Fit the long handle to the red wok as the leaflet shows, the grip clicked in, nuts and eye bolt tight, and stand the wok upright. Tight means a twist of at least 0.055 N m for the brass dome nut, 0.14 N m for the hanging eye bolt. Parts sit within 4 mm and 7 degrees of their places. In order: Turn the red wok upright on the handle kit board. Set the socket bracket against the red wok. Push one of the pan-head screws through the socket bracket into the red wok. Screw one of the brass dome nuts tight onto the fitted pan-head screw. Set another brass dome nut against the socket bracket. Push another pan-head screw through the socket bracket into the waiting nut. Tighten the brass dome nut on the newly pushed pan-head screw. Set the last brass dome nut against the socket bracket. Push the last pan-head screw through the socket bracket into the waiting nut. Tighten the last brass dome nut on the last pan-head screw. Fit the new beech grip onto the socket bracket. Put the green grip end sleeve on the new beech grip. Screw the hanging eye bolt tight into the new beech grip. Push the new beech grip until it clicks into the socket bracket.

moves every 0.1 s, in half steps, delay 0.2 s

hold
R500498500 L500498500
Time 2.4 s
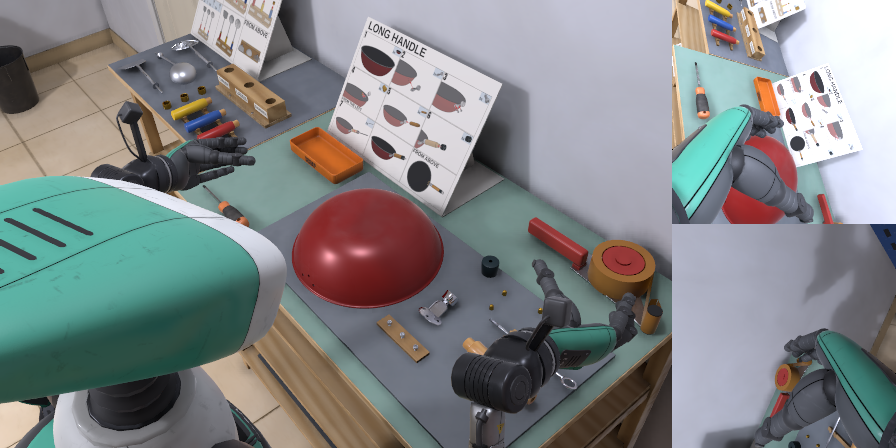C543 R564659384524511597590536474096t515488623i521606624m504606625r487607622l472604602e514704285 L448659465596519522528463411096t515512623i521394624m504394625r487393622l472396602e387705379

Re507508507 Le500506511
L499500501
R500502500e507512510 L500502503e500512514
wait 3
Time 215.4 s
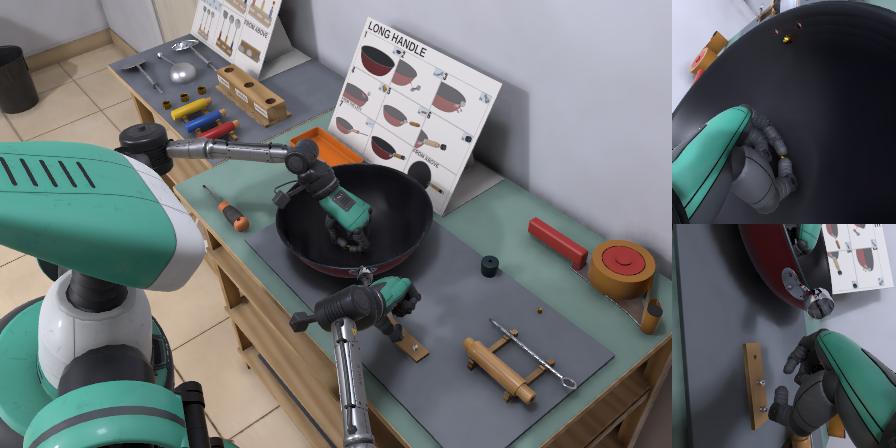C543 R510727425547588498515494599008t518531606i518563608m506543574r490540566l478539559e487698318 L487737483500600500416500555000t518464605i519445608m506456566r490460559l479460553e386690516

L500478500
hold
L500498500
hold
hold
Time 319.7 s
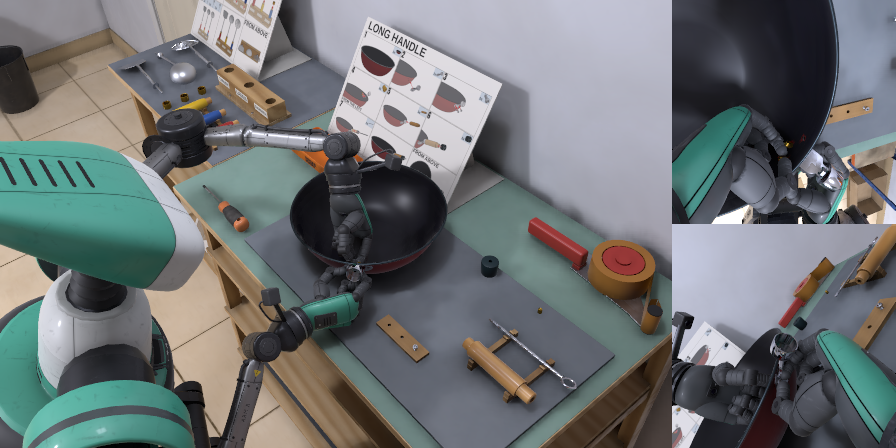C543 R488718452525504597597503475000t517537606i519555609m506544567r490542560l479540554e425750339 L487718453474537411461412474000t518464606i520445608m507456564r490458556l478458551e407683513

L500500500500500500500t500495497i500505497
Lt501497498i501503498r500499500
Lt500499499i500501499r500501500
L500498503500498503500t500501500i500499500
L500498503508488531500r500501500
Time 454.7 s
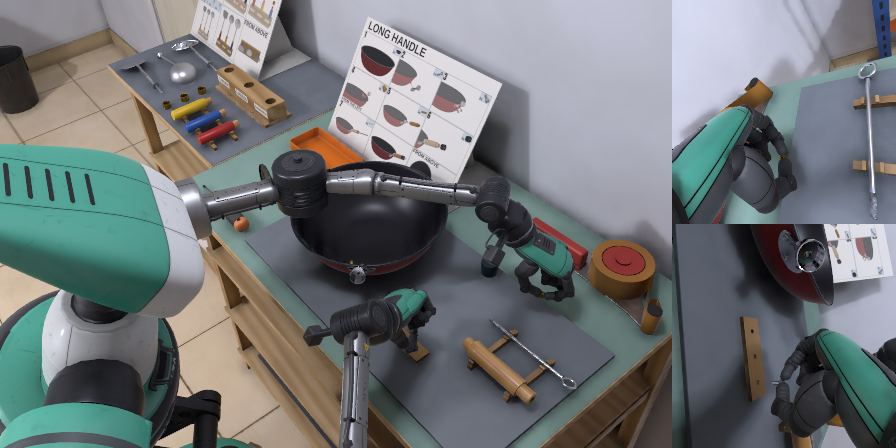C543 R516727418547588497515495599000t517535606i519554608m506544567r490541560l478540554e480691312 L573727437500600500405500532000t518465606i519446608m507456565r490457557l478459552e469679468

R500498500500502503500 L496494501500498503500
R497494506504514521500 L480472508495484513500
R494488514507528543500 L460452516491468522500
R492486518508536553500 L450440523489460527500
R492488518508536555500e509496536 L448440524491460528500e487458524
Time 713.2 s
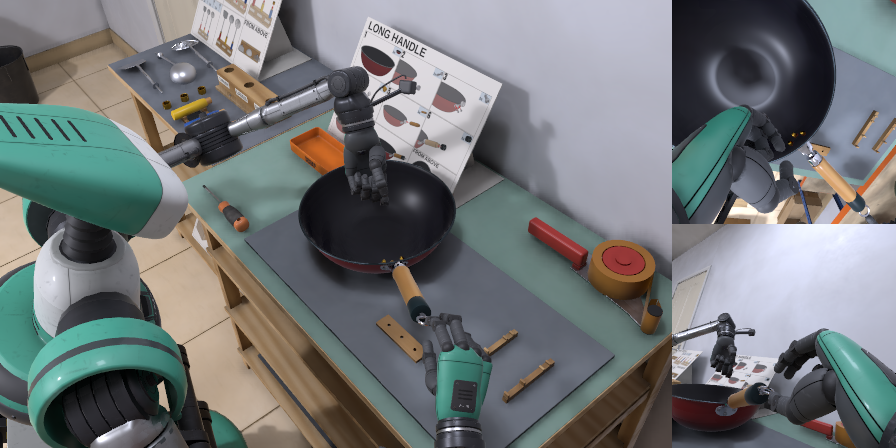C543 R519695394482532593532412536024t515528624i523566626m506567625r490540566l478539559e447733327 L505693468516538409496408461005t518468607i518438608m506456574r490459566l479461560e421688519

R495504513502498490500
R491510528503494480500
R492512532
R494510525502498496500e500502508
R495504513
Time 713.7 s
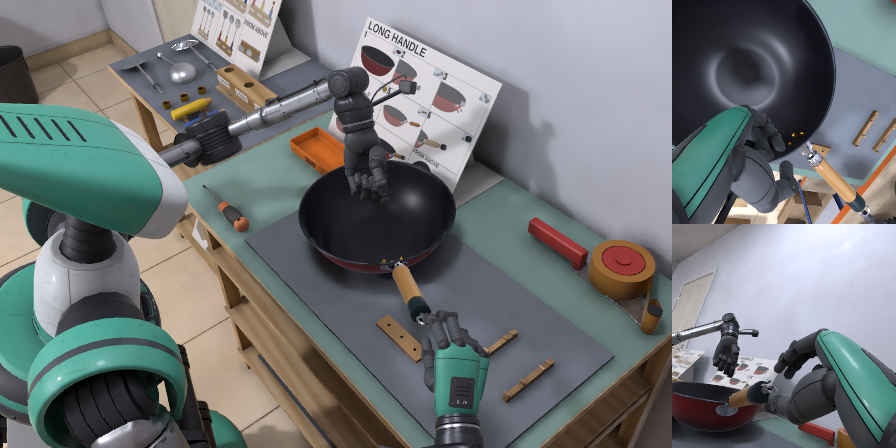C543 R518696397482531593525410535024t515528624i523566626m506567625r490540566l478539559e448734330 L505693468516538409496408461005t518468607i518438608m506456574r490459566l479461560e421688519

hold
R500500500
hold
Rt500501500i500497500m500499500
Rt500504500i500495500m500496500
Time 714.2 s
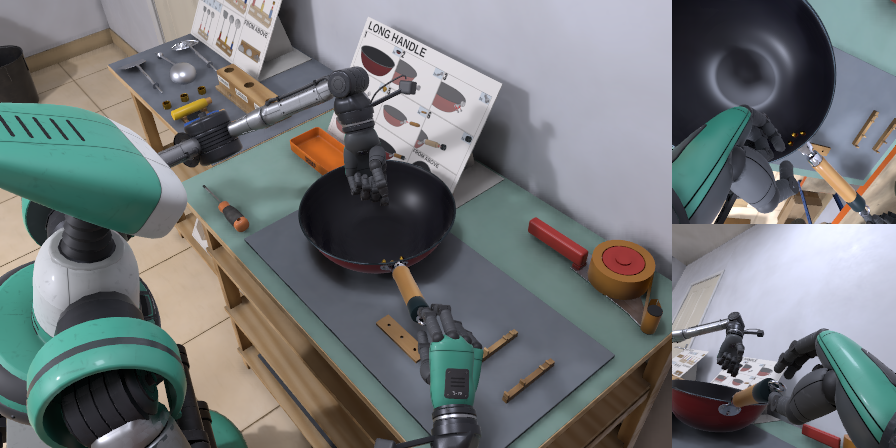C543 R517697400482531593523409535024t515528624i523566626m506567625r490540566l478539559e448734331 L505693468516538409496408461005t518468607i518438608m506456574r490459566l479461560e421688519

Ri500494500
Rt500504500i500494499m500496500
Rt500503500i500494499m500496500
Rt500503500i500495500m500496500
Rt500503500m500496500
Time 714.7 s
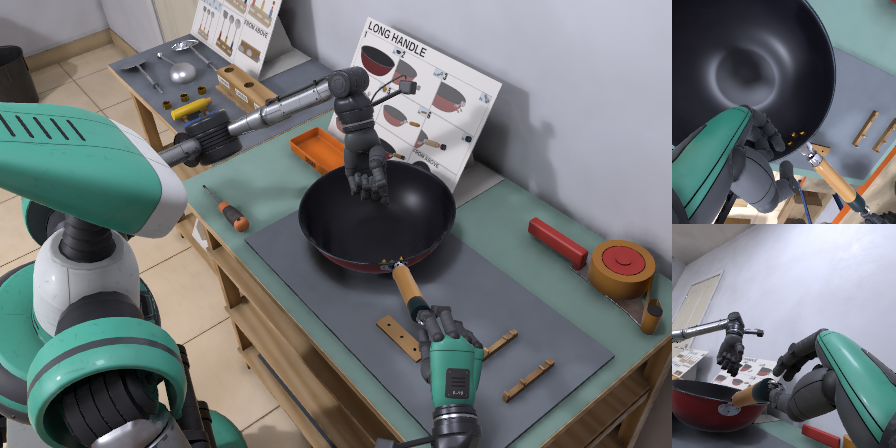C543 R517697400482531593524409535014t515532624i523559625m506562625r490540566l478539559e448734331 L505693468516538409496408461005t518468607i518438608m506456574r490459566l479461560e421688519

Rt500503500i500496500m500496500
Rt500504500i500495500m500496500
Rt500504500i500495500m500496500
Rt500504500i500500499m500496500
Rt500499500i500501499m500496500
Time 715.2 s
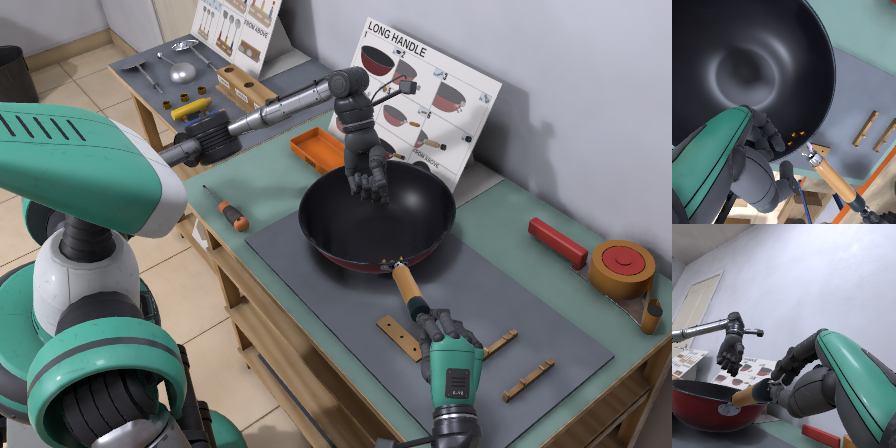C543 R517697400482531593524409535003t515537624i524553626m506556625r490540566l478539559e448734331 L505693468516538409496408461005t518468607i518438608m506456574r490459566l479461560e421688519

Rt500503499i499496499m500499499
Rt501509497i498492499m500497498r500501498l501500498
Rr500500497
Rt501510497m500496498l501501497
Rt501511496i499493497r500500497
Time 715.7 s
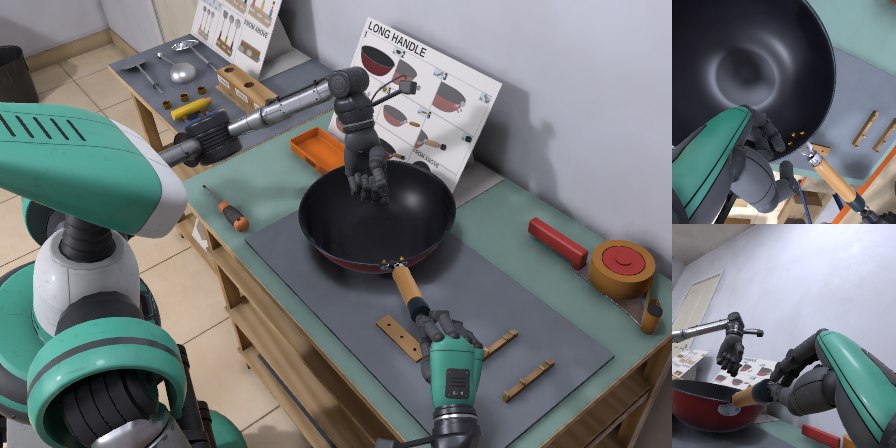C543 R517697400482531593524409535000t515538624i524552626m506554625r490540565l479539559e448734331 L505693468516538409496408461005t518468607i518438608m506456574r490459566l479461560e421688519

Rt501513495i499493497m500495497r500500497l500500498
Rt502513495i498493497l500500498
Rr500500497l500500498
R499500501498502504500i497492497m499494497l500501498
R501500501492512535500t502513495r499500497l500501498
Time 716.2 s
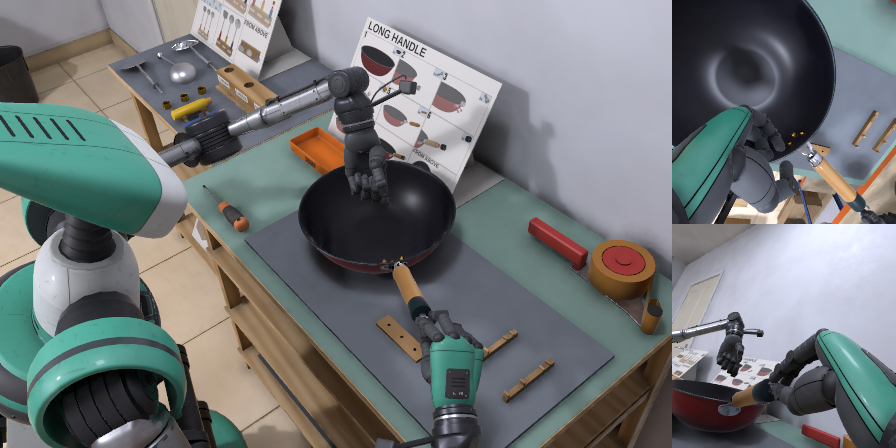C543 R517697400482531593524409535000t515539624i524551626m507554625r491540561l479540555e448734331 L505693468516538409496408461005t518468607i518438608m506456574r490459566l479461560e421688519

R501500501484526573500r499501498l500501498
R501500501482532594500l500501498e449454397
R500500503481534600500
R500502503482534597500r500501499
R500500503482532591500
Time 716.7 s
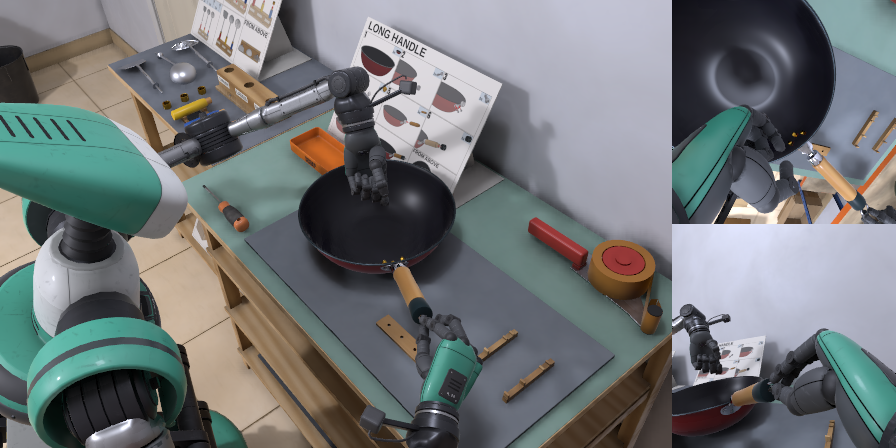C543 R518697400482532593578447533000t515540623i523551626m506554625r490541557l478541551e439725312 L505693467516537409496408461005t518468607i518438608m506456574r490459566l479461560e421688519

R501500504483530587500
R498500507483528584500r500501499
R497502508482528586500t502509497i499494497m500495498
R500502508480530593500t501503499i499497498m500498499r500501500l500500501
R503502506479532597500i500499499m500498499r500500502l500499502
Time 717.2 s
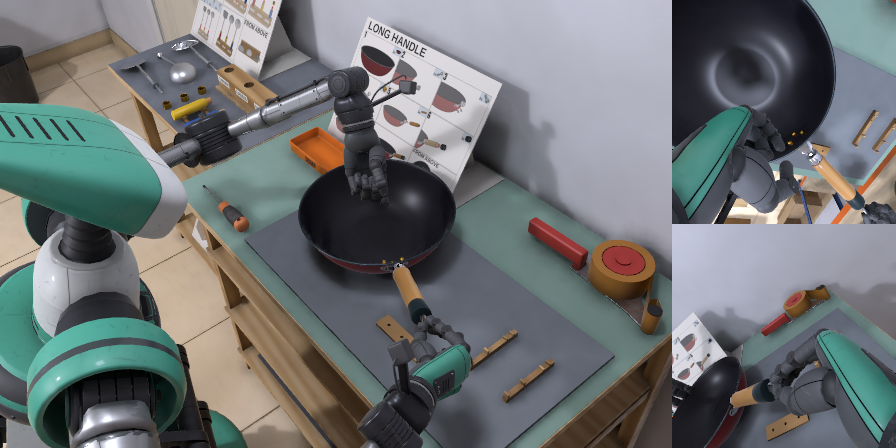C543 R518697400482531593597518513000t515540623i523550626m506554624r490542556l478542551e440692295 L505693467516537409496408461005t518468607i518438608m506456574r490459566l479461560e421688519

R503500500477534598500t500503500i499498500r500499503
R500500500479534600500t500502500r500499503l501499502e551398543
R499500501479534600500i499497499
R500500503479532600500t501504499m500499500l501500502
R500500503480532598500i500496499r500500501
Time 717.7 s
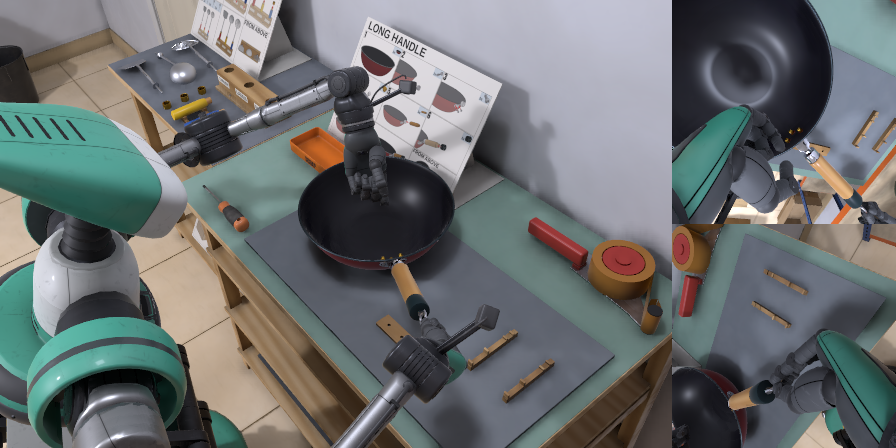C543 R519698400483531594545587479000t515542623i523549625m506552624r490541559l478540554e451665301 L505693468516538409496408461005t518468607i518438608m506456574r490459566l479461560e421688519

R498498504483526584500t501505499i499497499m500498500
R498498504491514549500t501506498m500498499r500500499l500500499
Rt502507497i498496498m500497499
Rt502508497m500496498
Rt502509496i499497498r500501498l500501499
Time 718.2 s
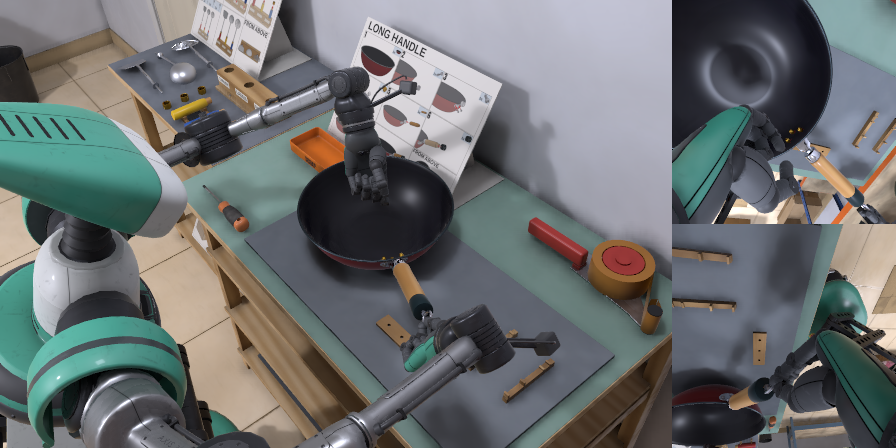C543 R519698401482532593476591465000t514543623i523547625m506552624r490541560l479540554e463650316 L505693468516538409496408461005t518468607i518438608m506456574r490459566l479461560e421688519

Rt502510496m499496498l500501498
R500498500t502507498i500498499m499497499
Rt502504499i501500500m499499499
Rt501496500i501508501m500506500r500500502l501498502
Rt501487501i502515502m501513501r500500504l501497504
Rt500484501i502516501m501514501r500499504l500498506
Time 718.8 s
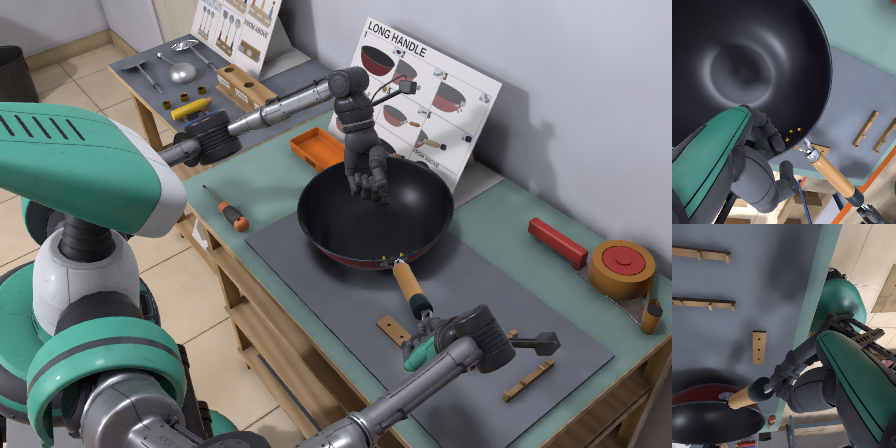C543 R519698401482531593477591465000t515543623i523548624m506552624r490542558l478541552e463650316 L505693468516538409496408461005t518468607i518438608m506456574r490459566l479461560e421688519

Rt500486501i500512500
Rt500493501i499506500r500500502
Rt500498500r500500502l501500502
Rt500501500
Rr500500502
